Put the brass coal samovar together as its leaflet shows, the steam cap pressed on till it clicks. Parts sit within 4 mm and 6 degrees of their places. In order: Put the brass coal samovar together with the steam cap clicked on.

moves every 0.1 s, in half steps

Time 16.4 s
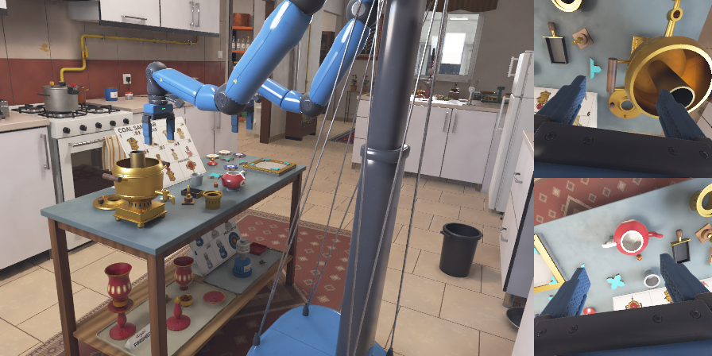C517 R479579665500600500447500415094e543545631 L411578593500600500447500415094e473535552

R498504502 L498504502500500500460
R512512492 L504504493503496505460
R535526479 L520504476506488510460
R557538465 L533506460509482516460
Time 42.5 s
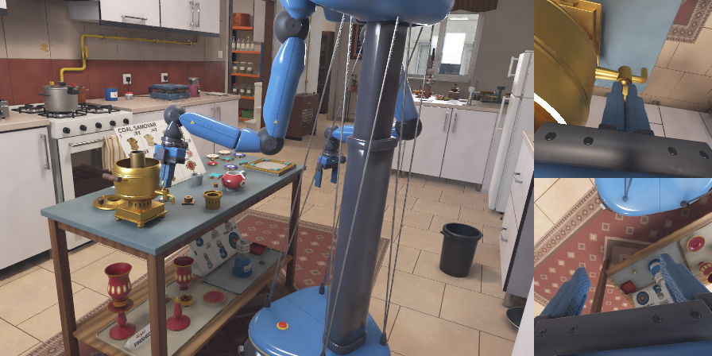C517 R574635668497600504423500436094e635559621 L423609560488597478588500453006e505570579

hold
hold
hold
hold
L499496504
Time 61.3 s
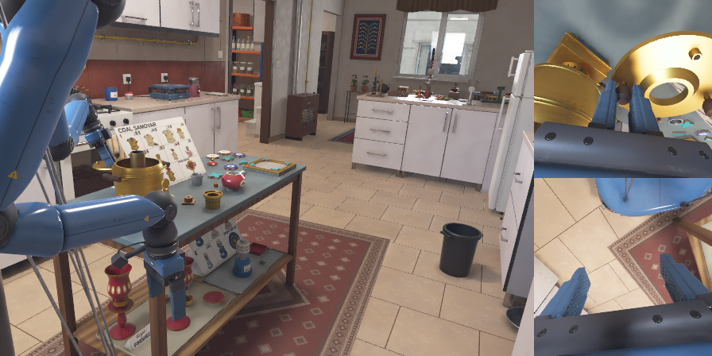C517 R453636438504600503434500575094e407558372 L365603599539592506485500599020e357567519

L543420528501464494500
L548418535503464495500
L551418540503464495500
L553420546503464495500
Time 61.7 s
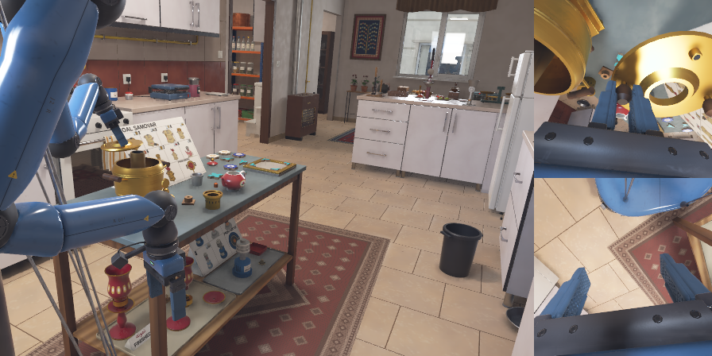C517 R453636438504600503434500575094e407558372 L375585606539590517458501591020e359565523

L556422553503464497500
L557426559503466497500
L555432567505468497500
L552438573504468499500
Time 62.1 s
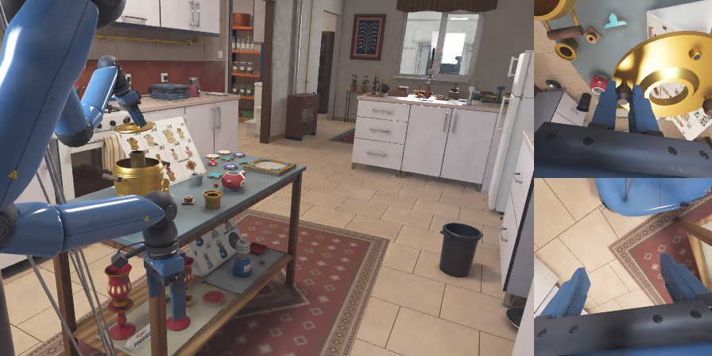C517 R453636438504600503434500575094e407558372 L389568622534589530433501574020e364560535

L546448571504472499500
L537458563502478498500
L521476537502486500500
hold
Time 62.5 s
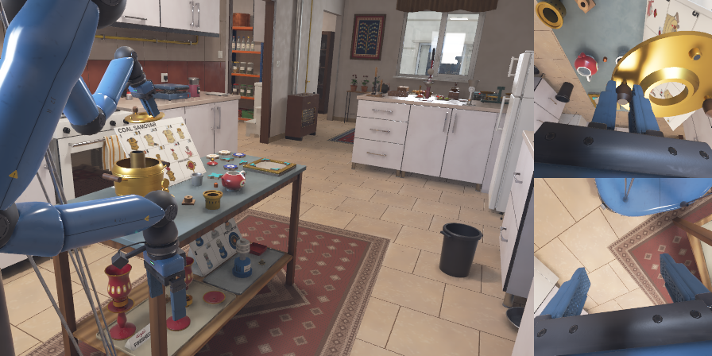C517 R453636438504600503434500575094e407558372 L396561633530589535423501564020e369553546

hold
L497496497
hold
hold
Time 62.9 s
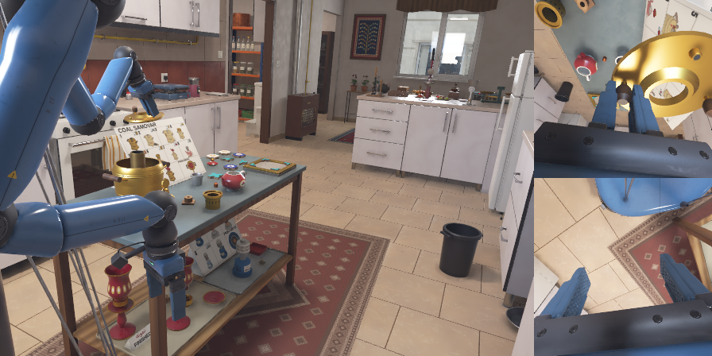C517 R453636438504600503434500575094e407558372 L396561632530589535423501564020e369553546

B501499501
B502495505
B505489512
B508482518
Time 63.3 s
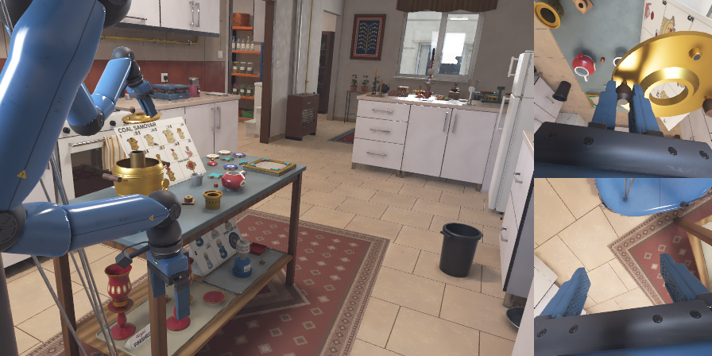C517 R456636439504600503432501573094e410558372 L393561632529589536421501562020e370553545

B511477523
B514472528
B516467534
B519461539
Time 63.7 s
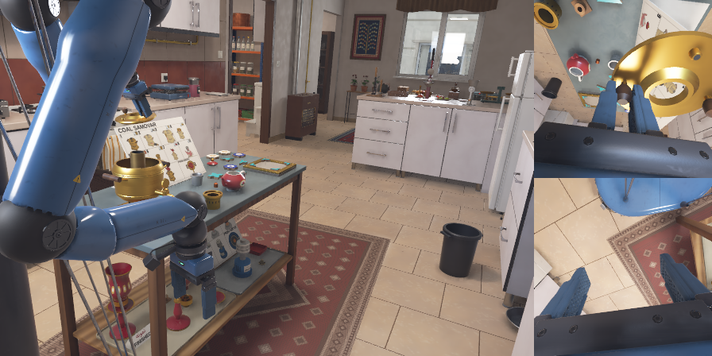C517 R470636440504600504425500566094e429558369 L389561626525589539416501554020e373553538

B521457544
B524453548
B525450552
L504498499502500502500 B528447555
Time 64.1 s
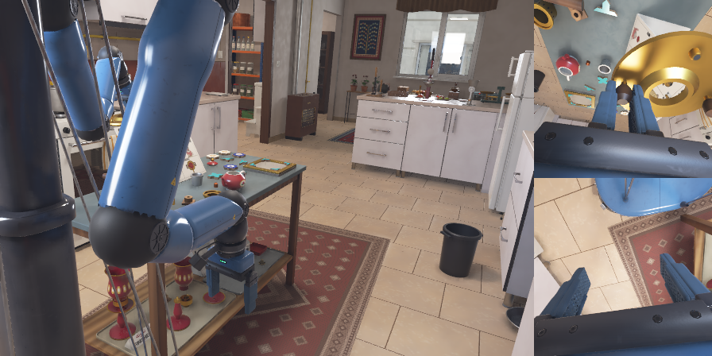C517 R488636444503600504417500556094e460558369 L384561618520589542409501542020e380553527

L502498500 B529444558
B531441561
B531439563
B532438564
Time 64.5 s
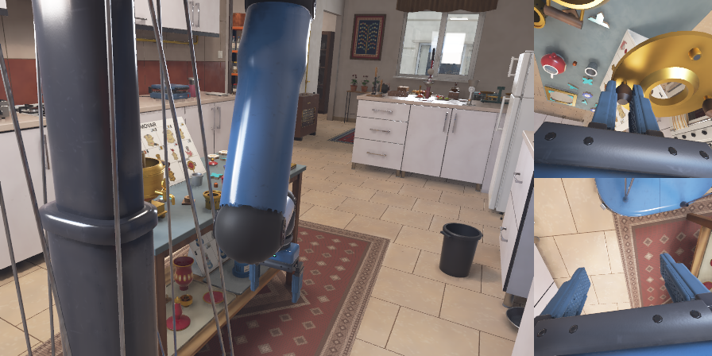C517 R516636456502600505407500537094e499558375 L378561604510589545403500522020e392553516

B533438565
B534437566
B533437565
B532439565
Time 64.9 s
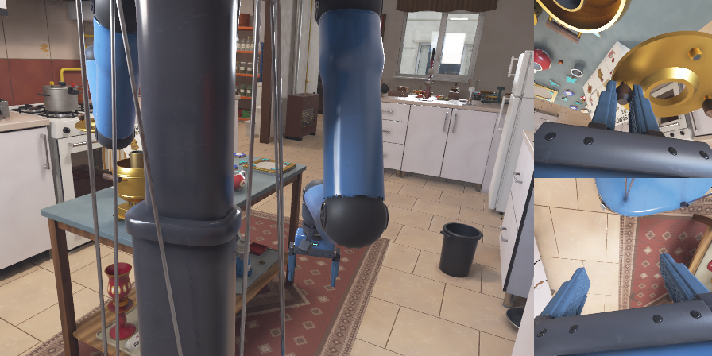C517 R539635471502600505402501517094e539558389 L373561589501589546400500502020e406553506

B535441566
B532442561
B529443557
B527445555
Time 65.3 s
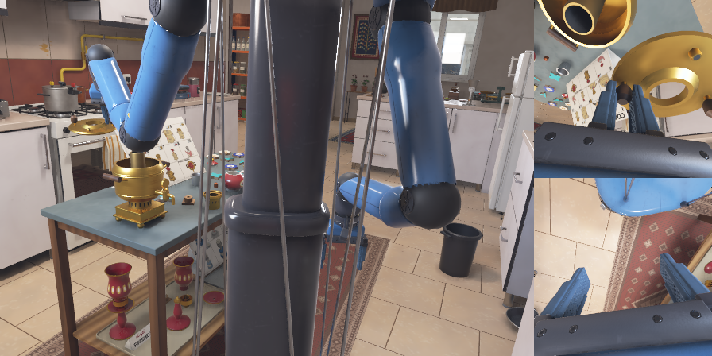C517 R560636493499600505400499499094e574558411 L377560577492589545401499483020e421553500

B525450553
B522454549
B522456541
B522458536
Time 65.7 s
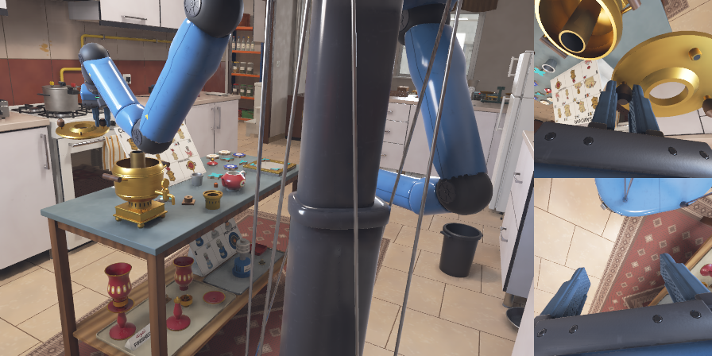C517 R571635508499600506401500484094e599558433 L376559562486588545405500469020e432553496

B519463532
B515470530
B511478526
B507485520
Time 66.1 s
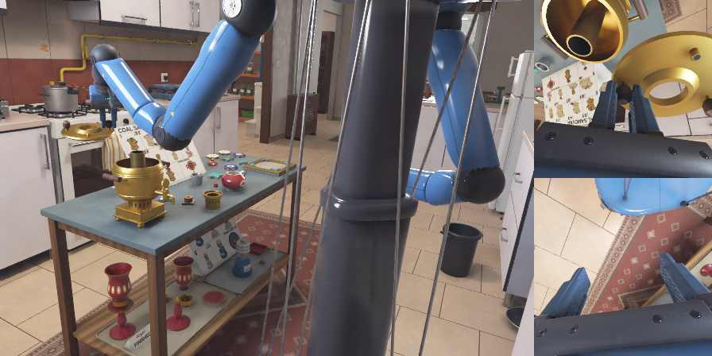C517 R577636522499600505403500476094e614559451 L378561562482589542408500461020e440552497

B503490514
B501495508
B500497503
B502496503
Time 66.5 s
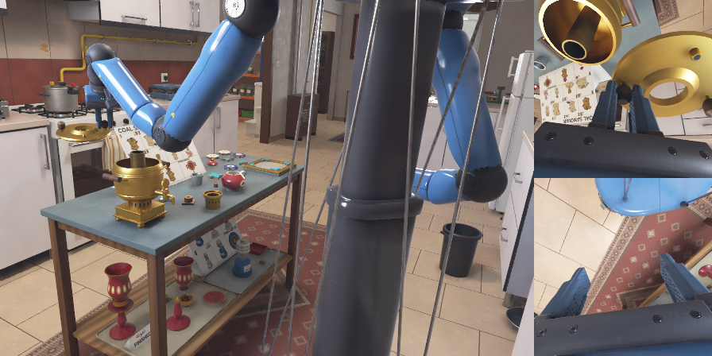C517 R578635523499600505404500474094e617559455 L378560557481588542409500459020e442552496

B506491506
R491502502 B511487509
B514483511
R498504502 B517478514
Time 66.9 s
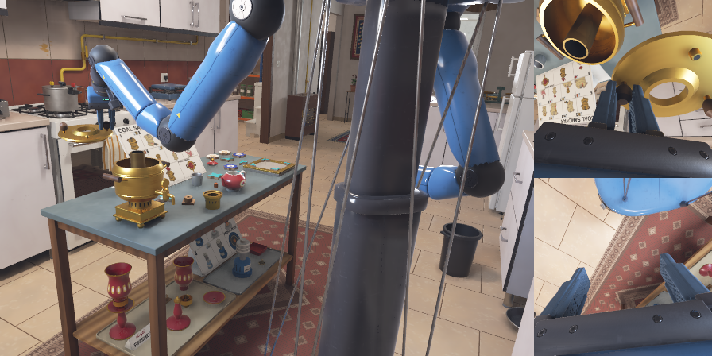C517 R580635531499600505404501471094e621559463 L379561559480589542410500456020e445552499

B519473518
B522470521
B526467523
B529463525
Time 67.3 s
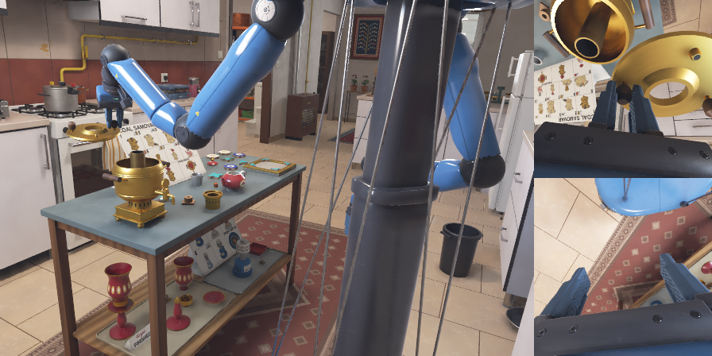C517 R586635547498600505407500464094e631559481 L384560561477589540413500450020e453552506

B531460528
B534458530
B536455532
B538452534
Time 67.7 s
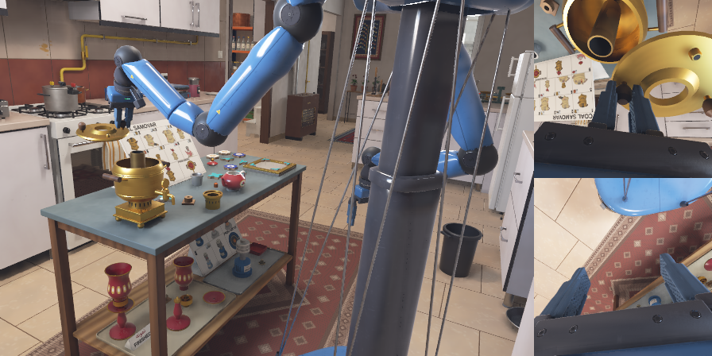C517 R591635567498600505410500457094e642559508 L389560565474589538418500443020e463552516

B539450535
B541448536
B542446537
B543445538
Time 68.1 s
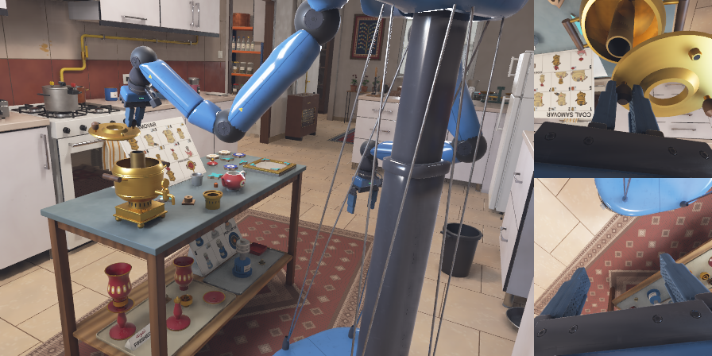C517 R596635596497600505415500447094e654559543 L395560571470589535424500435020e474552531

B544445539
B544445539
B544445539
B544445539
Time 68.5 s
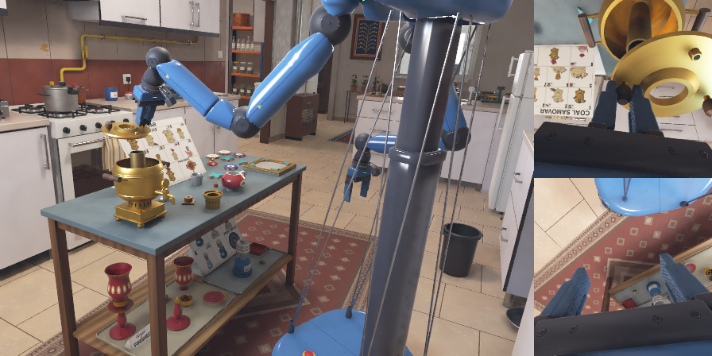C517 R598636627497600504422500437094e661559581 L401560578466589531433500426020e484552548

B544445538
B545448541
B545450540
B542450536
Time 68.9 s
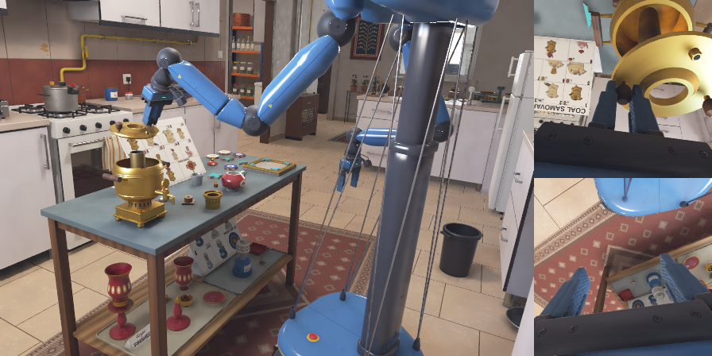C517 R594635659496600505431501427094e661559617 L405560583462588527444501417020e492552566

R499508516 B539449533
B535451531
B533455529
B531459528
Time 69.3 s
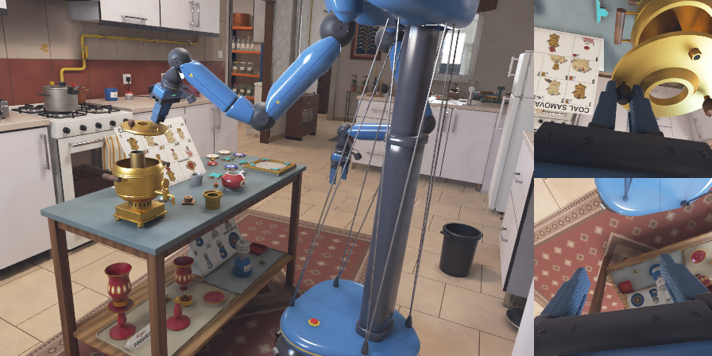C517 R590636684496600503438500422094e659559649 L409560594460589522451499413020e497552583

B528462527
B526466524
B524469521
B521472519
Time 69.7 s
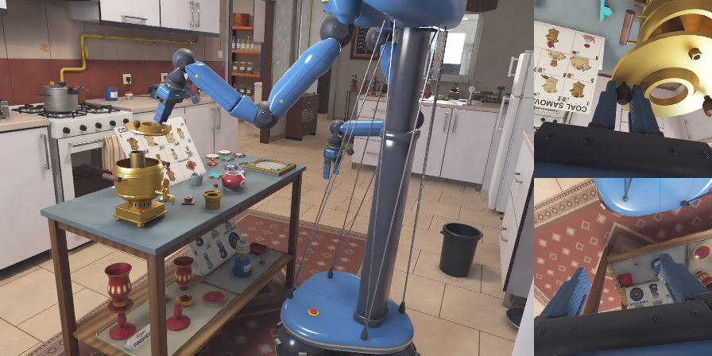C517 R584635704496600503445500417094e656559673 L411561598458589519458500409020e500552595

B518476516
B515480513
B511485511
B507490508
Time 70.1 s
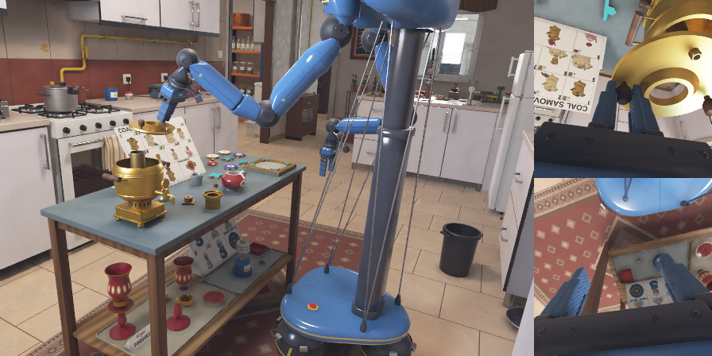C517 R580635713496600503448500415094e654559687 L412560601457589517462500408020e501552602

B505494504
hold
hold
hold
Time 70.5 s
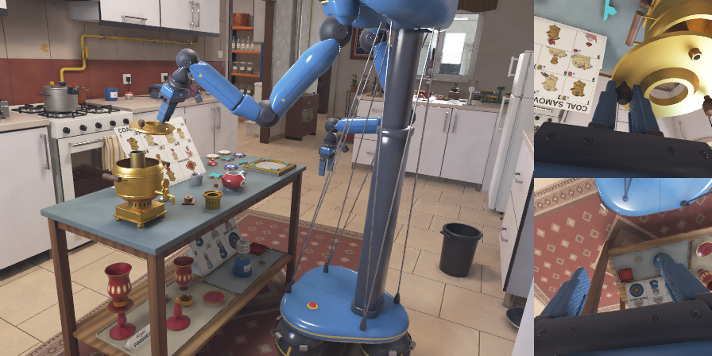C517 R580635714496600503448500414094e653559689 L412560601457589517462500407020e501552603

R500502502 L487514483497504495500
L473528463494508490500
L463540453492512488500
L460550450492514490500
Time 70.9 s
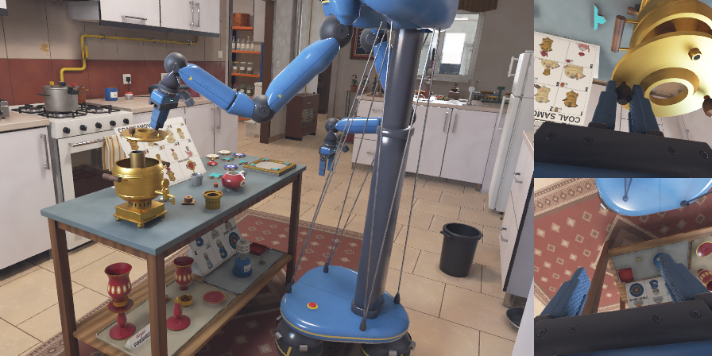C517 R580635714496600503448500414094e653559689 L406567593465592517455500411020e496548600

L468552460493510492500
L479546475493506494500
L490526488
L496506499498502502500
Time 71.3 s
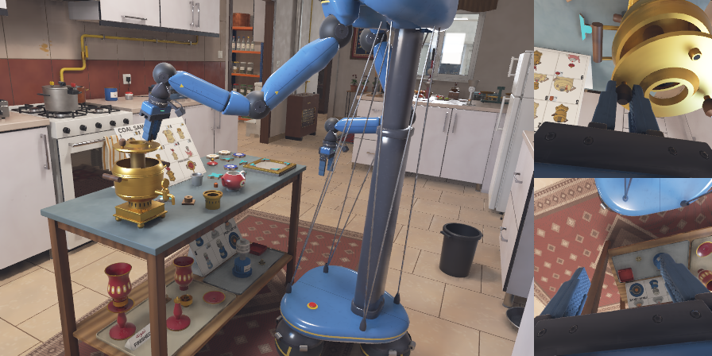C517 R580635714496600503448500414094e653559689 L403575588470594516451499413020e492544597

hold
hold
hold
hold
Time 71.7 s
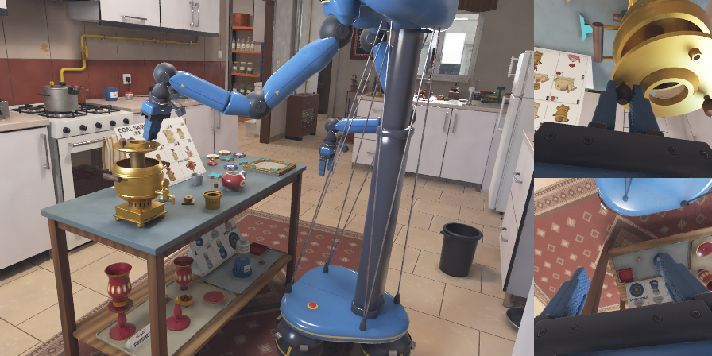C517 R580635714496600503448500414094e653559689 L403575588469594516451499413020e492544598

L494504499
L492504500
L492504500
hold
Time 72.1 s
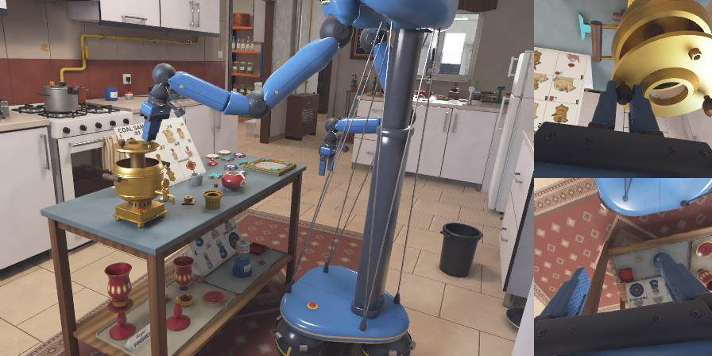C517 R580635714496600503448500414094e653559689 L402575588469594516451499413020e492544597

hold
hold
L496504501
L498508502500498500500
L498512500
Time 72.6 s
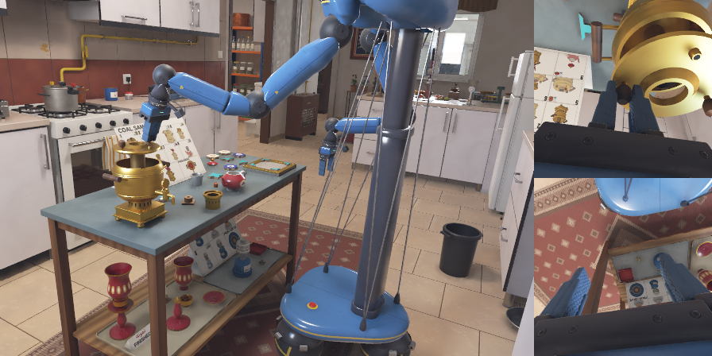C517 R580635714496600503448500414094e653559689 L402576588470594516451499413020e492544597

L498512500498496500500
L496512499
L496512501
L496512501
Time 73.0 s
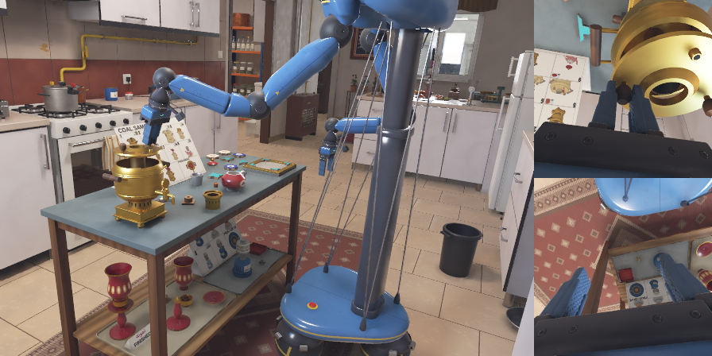C517 R580635714496600503448500414094e653559689 L403579588470594515453499412020e493544598

L496510499
L496510499
L496512499
L496512501
